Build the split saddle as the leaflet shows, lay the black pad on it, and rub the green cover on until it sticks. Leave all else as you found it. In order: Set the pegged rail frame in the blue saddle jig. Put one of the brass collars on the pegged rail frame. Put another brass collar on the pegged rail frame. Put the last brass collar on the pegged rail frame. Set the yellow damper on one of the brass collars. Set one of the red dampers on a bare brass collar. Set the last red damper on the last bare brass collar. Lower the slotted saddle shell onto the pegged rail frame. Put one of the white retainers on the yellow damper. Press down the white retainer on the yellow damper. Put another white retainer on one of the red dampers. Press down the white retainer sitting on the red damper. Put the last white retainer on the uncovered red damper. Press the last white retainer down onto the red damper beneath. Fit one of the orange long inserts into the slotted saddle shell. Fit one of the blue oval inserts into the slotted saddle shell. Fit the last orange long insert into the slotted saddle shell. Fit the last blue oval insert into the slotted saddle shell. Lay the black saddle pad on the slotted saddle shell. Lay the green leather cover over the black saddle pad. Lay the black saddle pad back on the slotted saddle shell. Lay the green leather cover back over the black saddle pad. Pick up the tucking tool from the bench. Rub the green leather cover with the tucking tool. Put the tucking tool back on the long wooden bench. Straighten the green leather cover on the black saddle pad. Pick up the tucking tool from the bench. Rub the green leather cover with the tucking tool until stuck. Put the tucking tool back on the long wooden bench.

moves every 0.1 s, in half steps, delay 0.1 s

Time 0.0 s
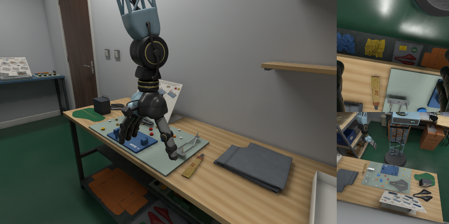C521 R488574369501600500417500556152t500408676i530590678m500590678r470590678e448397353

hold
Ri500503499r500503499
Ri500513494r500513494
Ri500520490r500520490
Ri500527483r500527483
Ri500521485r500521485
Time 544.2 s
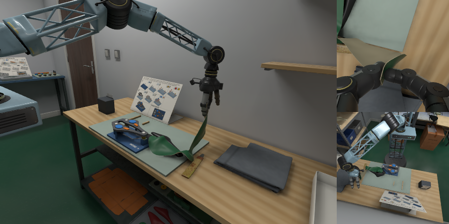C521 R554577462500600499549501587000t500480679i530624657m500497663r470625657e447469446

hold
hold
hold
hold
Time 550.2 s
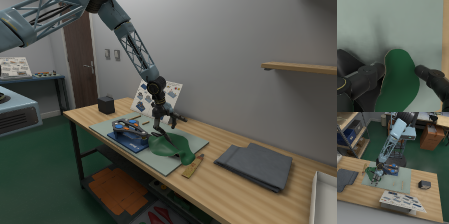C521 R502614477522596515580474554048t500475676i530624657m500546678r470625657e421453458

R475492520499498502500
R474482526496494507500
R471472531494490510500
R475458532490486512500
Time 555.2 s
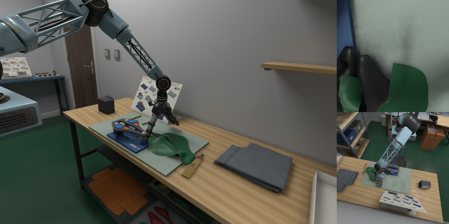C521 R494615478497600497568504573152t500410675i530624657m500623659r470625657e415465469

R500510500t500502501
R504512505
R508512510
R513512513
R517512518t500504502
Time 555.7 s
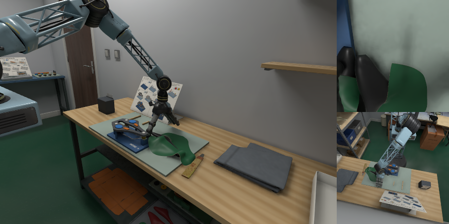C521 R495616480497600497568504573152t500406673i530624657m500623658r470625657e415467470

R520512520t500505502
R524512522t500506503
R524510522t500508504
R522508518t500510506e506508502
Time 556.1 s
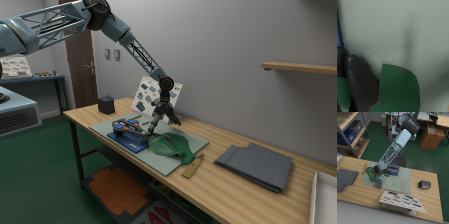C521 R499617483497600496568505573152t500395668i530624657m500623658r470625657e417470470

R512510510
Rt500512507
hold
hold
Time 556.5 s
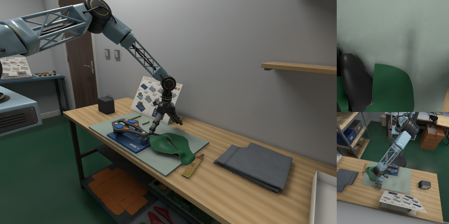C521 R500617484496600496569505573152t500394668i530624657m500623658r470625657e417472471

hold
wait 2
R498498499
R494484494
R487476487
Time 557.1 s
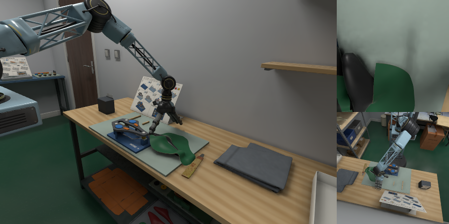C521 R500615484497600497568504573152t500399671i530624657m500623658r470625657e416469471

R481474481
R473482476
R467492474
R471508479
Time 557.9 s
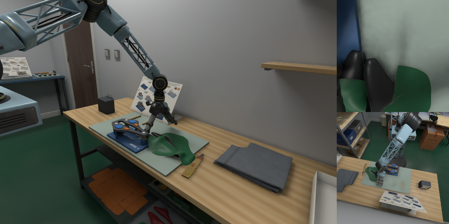C521 R491616477499600499568501573152t500406674i530624657m500624658r470625657e414461468

Re497508505
hold
hold
hold
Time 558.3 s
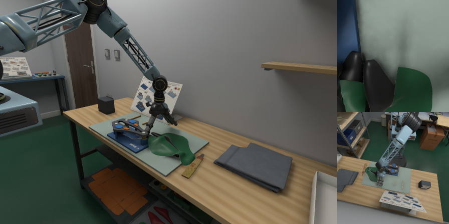C521 R491616477499600499568501573152t500406674i530624657m500624658r470625657e413462468

R506500506
R511500512
R517500518
R519500519
R519500519
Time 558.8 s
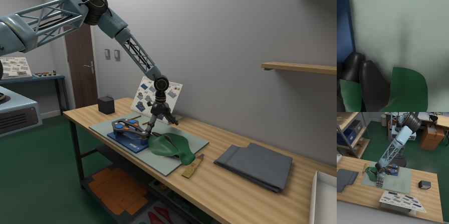C521 R494616480499600499568501573152t500406674i530624657m500624658r470625657e414465469

R519500519
R520502520
R519502519
R511502512
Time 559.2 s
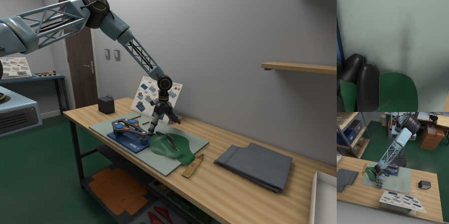C521 R498616484499600499568501573152t500406674i530624657m500624658r470625657e416468470

hold
hold
hold
hold
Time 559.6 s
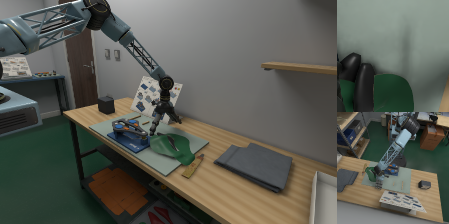C521 R499616485499600499568501573152t500405674i530624657m500624658r470625657e416468470

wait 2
R502500501
R508502505
R512506510
R516512512
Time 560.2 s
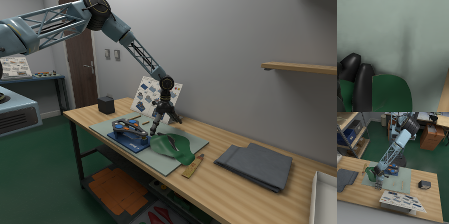C521 R500617487499600499568501573152t500405674i530624657m500624658r470625657e417470470

R516514512
R519514515e509526508
R523510517
R523506519
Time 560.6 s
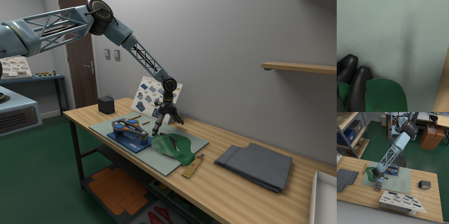C521 R504619489498600498568502573152t500402673i530624657m500624658r470625657e419475472

R524504518
hold
R507504504
R502502501
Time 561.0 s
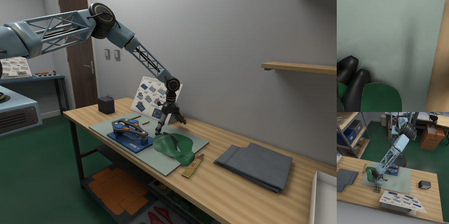C521 R507619492498600498568502573152t500402672i530624657m500624658r470625657e421477472

hold
hold
R495496497
R490486494
R484460492
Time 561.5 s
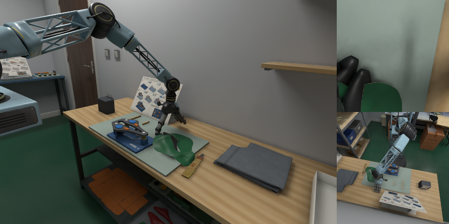C521 R507619491499600499568502573152t500403673i530624657m500624658r470625657e420475471

R482438491
R479432489e468446491
R477438488e467452493
R475442487
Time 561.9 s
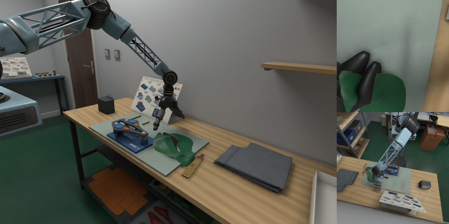C521 R502606489500600500568500573152t500406674i530624657m500624658r470625657e413464469

R476442485
R473446483
R471448482
R471448479
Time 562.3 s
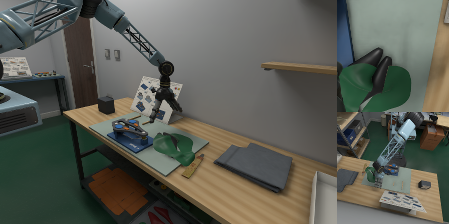C521 R497594486500600500568500573152t500406674i530624657m500624658r470625657e407452466

R472450480e468460487
R483470489e477480495
R494490498
R501502498
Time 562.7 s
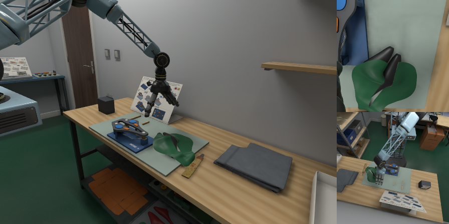C521 R492586483500600500568500573152t500406674i530624657m500624658r470625657e402447464

hold
Rt500499500m500499501
Rt500491495m500491508
Rt500502501m500486511
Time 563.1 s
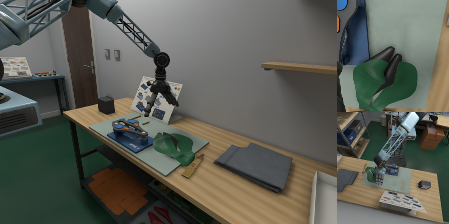C521 R492586483499600499568501573152t500405674i530624657m500623659r470625657e402447464

Rt500523510m500486510
Rt500525511m500485510
Rt500520508m500486508
Rt500509503m500487507
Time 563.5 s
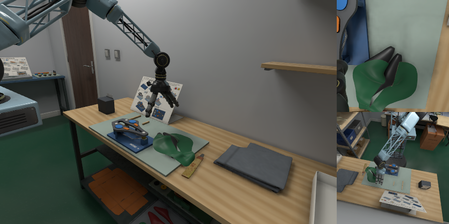C521 R492586482499600499568501573152t500421682i530624657m500605672r470625657e402447464

Rt500504501m500491504
Rt500505501m500493503
Rt500505501m500493502
Rt500506501m500494502
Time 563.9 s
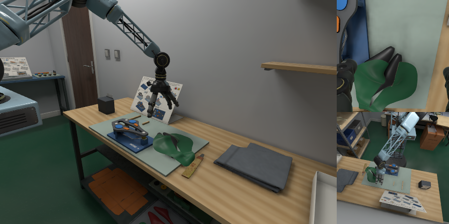C521 R492586482499600499568501573141t500428684i530624657m500593678r470625657e402447464

Rt500506501m500494502
Rt500505500m500494501
R503498499t500505500m500494501
R506498499501492498500t500505500m500495501
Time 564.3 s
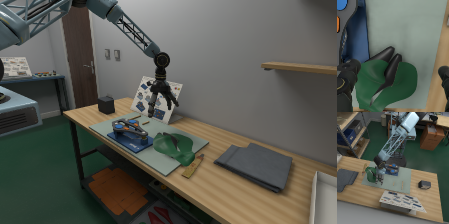C521 R492586482499600499568501573126t500435685i530624657m500584680r470625657e403447464

R511498498503486499500t500507500m500494501
R515498495503482499500t500507500m500494501
R516496494506480499500t500507499m500494500
R513496494506478499500t500507499m500495500
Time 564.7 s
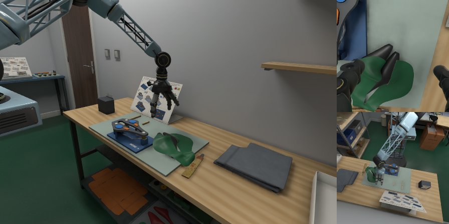C521 R495586482500600501560499580112t500442685i530624657m500578681r470625657e406445461

R517496492506478499500t500507499m500495500
R519498496506476499500t500508499m500494500
R521496492506472499500t500509498m500494500
R521496490507470500500t500509498m500494500e529490476
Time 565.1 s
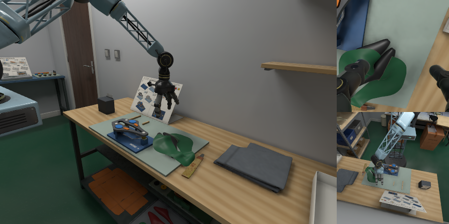C521 R499585481501600505544495590097t500451683i530624657m500570681r470625657e411443456

R522496488507468500500t500509497m500494499
R518498490507472500500t500510497m500495499
R517498492507478500500t500510496m500495499
R514498492504482500500t500510495m500494499
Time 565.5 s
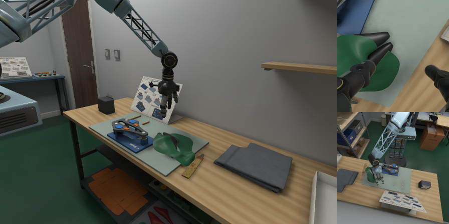C521 R503585479499600510524491597078t500462680i530624657m500563680r470625657e418441450

R514500492504482500500t500508496m500494499
R511502493506480502500m500494499
R514500490506480502500m500496499
R514500490506480502500
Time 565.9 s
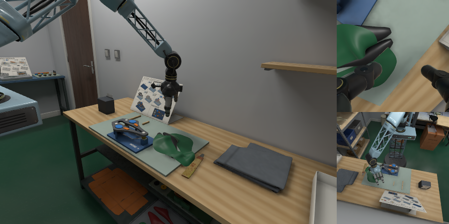C521 R506585477497599513509487599062t500471676i530624657m500556679r470625657e423441446

R514502490506478502500
R514504490506478502500
R515504488505478503500
R515504488505478503500e528510482
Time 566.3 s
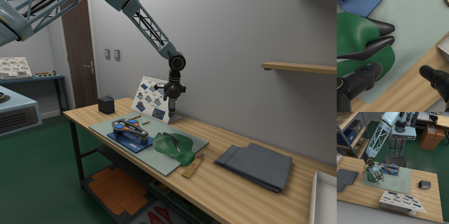C521 R509585475494598516493483598060t500471676i530624657m500555678r470625657e429441441

R515504488507478504500e528510482
R513506487507478504500
R513506487507478504500
R513508487507478504500
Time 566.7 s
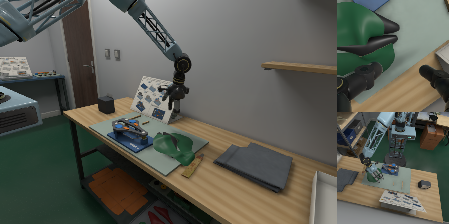C521 R512586472488598519477479595060t500471676i530624657m500555678r470625657e436444437

R513508487507478504500
R510508488506476506500
R511508486504476505500
R513508487504478505500
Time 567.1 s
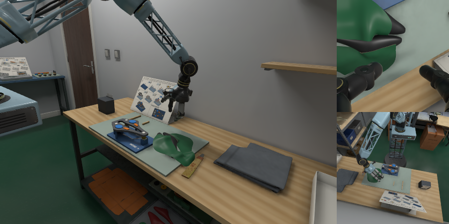C521 R514588469481596520461474588060t500471676i530624657m500555678r470625657e442447433

R510510488506478506500
R509510486504476505500
R507510488504476505500
R507510488503476507500e523528498
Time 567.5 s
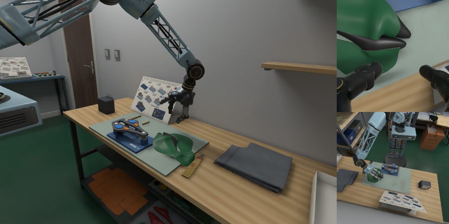C521 R516590467474595519447470579060t500471676i530624657m500555678r470625657e448451430

R509510489503476507500
R506510490501476506500
R504510490501476506500
R504510493501478506500
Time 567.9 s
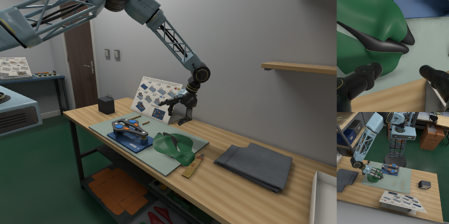C521 R517592464467593515435466568060t500471676i530624657m500555678r470625657e453457429

R505510492501478506500
R503510492501476506500
R503508492501476503500
R500510493501478503500
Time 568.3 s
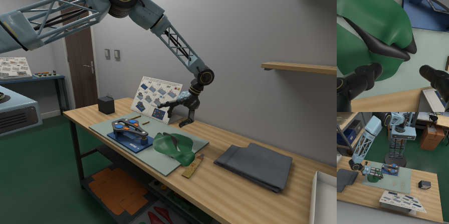C521 R518594462461592509425463555060t500471676i530624657m500555678r470625657e456462429

R500508493500476504500
R500512493500472504500
R497518493500468504500
R493522493498468503500e503528518
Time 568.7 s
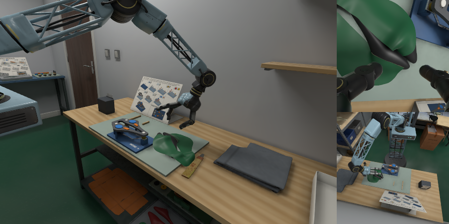C521 R518597460458591501417461539060t500471676i530624657m500555678r470625657e458467430

R492522495498472503500e499526521
R488524497499478502500
R488524497499484502500
R486524496497488501500
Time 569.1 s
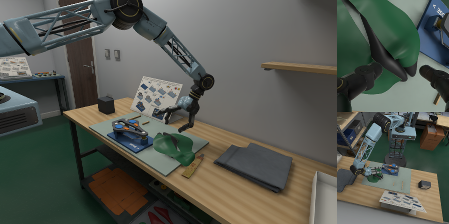C521 R516602459456590492412459523060t500471676i530624657m500555678r470625657e458472433

R484528499498490499500
R483528501500494500500
R484524499500496500500
R491514499
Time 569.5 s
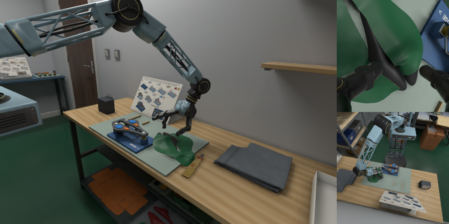C521 R512608459457589489411459518060t500471676i530624657m500555678r470625657e458474435

R497504501
hold
hold
R493510500
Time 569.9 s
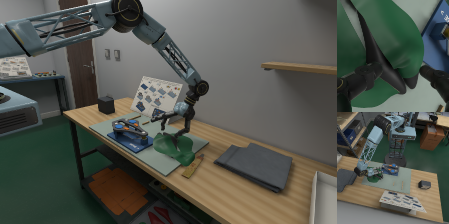C521 R512609459457590488410459517060t500471676i530624657m500555678r470625657e458474435

R485520502
R477522502
R476514501
R476508501
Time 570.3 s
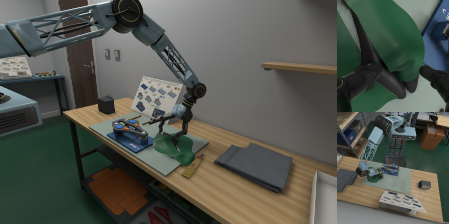C521 R508612459457590489410460517061t500471676i530624657m500555678r470625657e457473436

R474508500
R481508500
hold
hold
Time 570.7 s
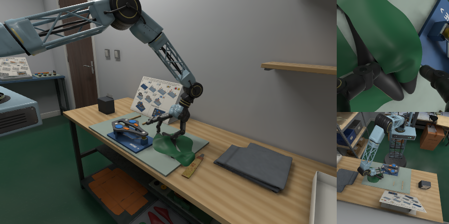C521 R506613459459590489410461517063t500468676i530624657m500555678r470625657e456471436

hold
R484508499
R477510499
R471510501
R468510499e492498509
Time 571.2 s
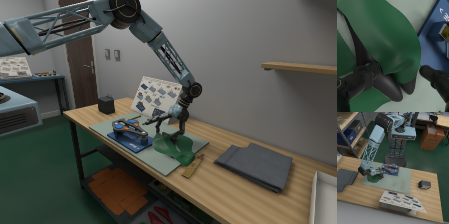C521 R504613459459591489409461517064t500467676i530624657m500555678r470625657e454469437

R468508499
R471508501
R478510500
hold
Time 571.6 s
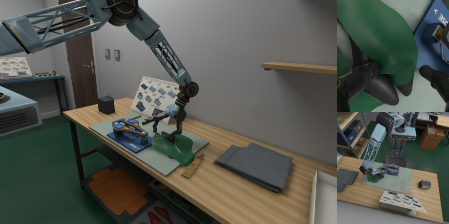C521 R500612459460591489409462517065t500467676i530624657m500555678r470625657e452467438

hold
R497510501500498504500
R507510500501498503500
R512510503503502499500
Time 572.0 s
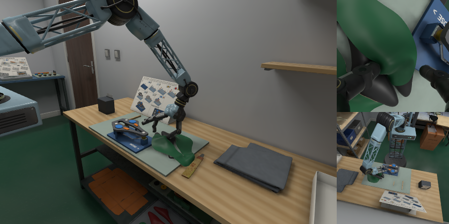C521 R501612459460591488409462516064t500468676i530624657m500555678r470625657e453468438

R516508505502506497500
R519508507503508495500
R525508509504508493500
R527504510505508492500
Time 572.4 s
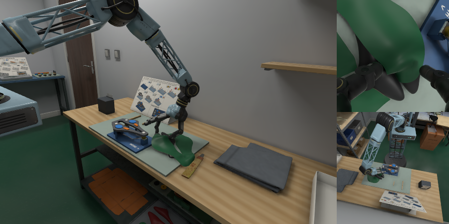C521 R505613460463593491408466520057t500474675i530624657m500555678r470625657e453468437

R524504511504508490500
R516504508
hold
R503502502501500498500
